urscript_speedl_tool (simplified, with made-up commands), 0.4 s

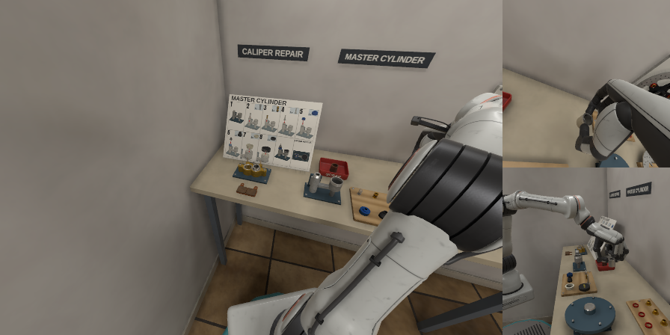R 609 433 539, 2 100 6, 56 -6 83, 12, tips 24 43 154, 25 88 156, 9 64 89, -14 60 80, -31 59 73. Camera 561, 0 65 76, 100 0 0

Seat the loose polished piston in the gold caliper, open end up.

speedl(in_tool([0.254, -0.084, -0.079, -0.28, 0.19, 0.39]), a=5)
rq_move(255)
set_thumb([0.000, 0.000, 0.000])
set_index([0.000, 0.000, 0.000])
set_middle([0.000, 0.000, 0.000])
set_ring([0.000, 0.000, 0.000])
set_little([0.000, 0.000, 0.000])
